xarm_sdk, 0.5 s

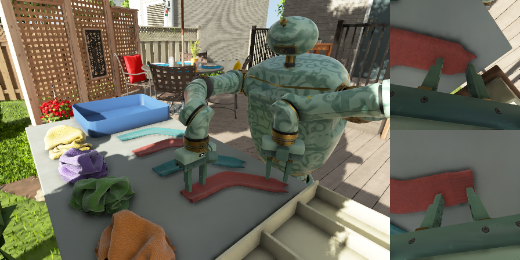R 635 37 834, 0 -1 -100, 100 0 0, 40. L 421 165 838, 0 0 -100, -55 84 0, 40. Base. Camera 977 454 1232, -58 -71 -39, -78 63 1
right.set_servo_cartesian([635.3, 36.9, 833.7, -179.9, 0.4, 90.2])
right.set_gripper_position(310)
left.set_servo_cartesian([421.5, 164.7, 838.5, 179.9, -0.3, -146.8])
left.set_gripper_position(309)
base.move(0.0, 0.0, 0.0)

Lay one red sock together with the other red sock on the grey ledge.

right.set_servo_cartesian([633.0, 38.8, 819.2, -179.9, 0.4, 90.2])
left.set_servo_cartesian([426.2, 157.3, 823.3, 179.9, -0.3, -146.3])
base.move(0.0, 0.1, 0.0)
